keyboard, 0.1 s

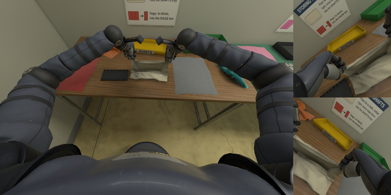R 124 391 515, -8 99 7, 0 -7 100, 0, tips 16 51 120, 18 57 126, 4 53 125, -12 49 121, -28 51 109. L -86 387 527, 9 99 5, -12 6 -99, 0, tips 15 -52 119, 24 -52 124, 5 -53 124, -13 -50 122, -28 -52 109. Base. Head 3 58. Camera 1352, 0 85 53, 100 0 0

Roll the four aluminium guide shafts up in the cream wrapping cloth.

-
